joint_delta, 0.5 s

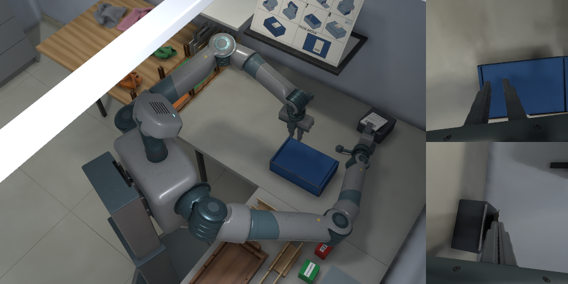R joints 65 33 -80 66 6 -3 -17, 927 -172 110, 84 49 -23, 24 4 97, 0. L joints 104 6 -108 89 96 -76 101, 624 -46 159, 13 5 -99, 34 -94 -1, 24. Torso joints 691. Base. Camera -160 -777 1598, 28 52 -81, 81 -57 -8

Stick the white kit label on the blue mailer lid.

R586624401758544374550503 B500500500
